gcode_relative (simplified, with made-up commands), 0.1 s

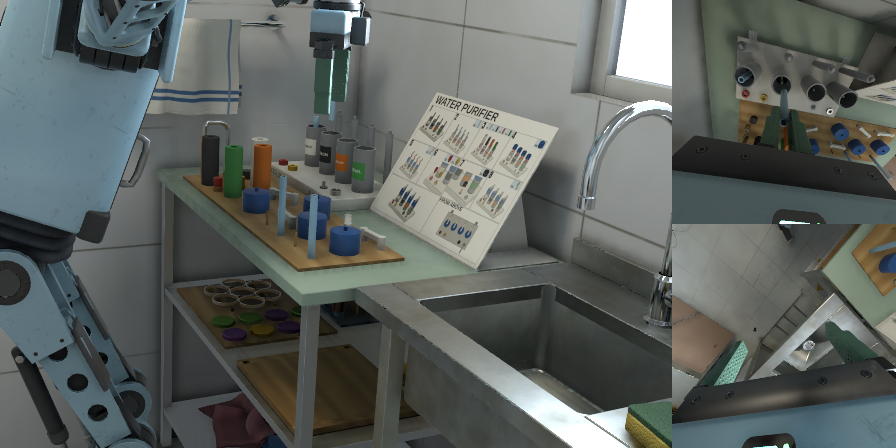R 334 -371 353, -1 0 -100, 42 91 0, 110. L 567 518 274, 0 -2 -100, 20 -98 2, 12. Base. Camera 25 -1581 543, 25 93 -28, 97 -24 6

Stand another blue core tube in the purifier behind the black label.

T2 G91 G1 X0.5 Y0.2 Z-4.0 A0.0 B0.0 C0.0 S0.2
